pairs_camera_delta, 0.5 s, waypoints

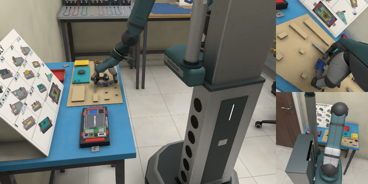R -147 -32 1059, -2 85 52, -99 6 -15, 21, tips 17 21 107, 17 72 108, 7 43 74. Base. Camera 542, 3 -85 -53

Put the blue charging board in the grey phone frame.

position x=+0 y=+0 z=+0 grip=-9 thumb thumb_x=+0 thumb_y=+5 thumb_z=+0 index index_x=+1 index_y=-9 index_z=+0 middle middle_x=+0 middle_y=+0 middle_z=-1 | base forward=+0 left=+0 turn_left=+0.0
